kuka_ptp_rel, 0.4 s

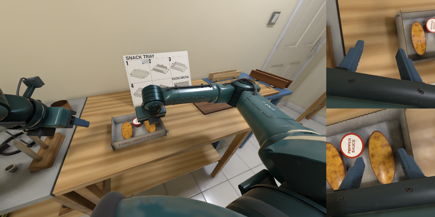R joints 84 38 -85 119 58 -90 84, 472 -117 54, 47 -3 -88, -7 -100 0, 62. L joints 78 50 -62 126 -112 87 48, 461 142 144, 53 -22 -82, -39 -92 0, 60. Torso joints 274. Base. Camera 109 -33 414, 72 -30 -62, -39 -92 0

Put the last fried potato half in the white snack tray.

R: PTP_REL {A1 3.96, A2 10.18, A3 6.55, A4 3.92, A5 9.46, A6 1.34, A7 -15.19}
R: GRIP(72.5)
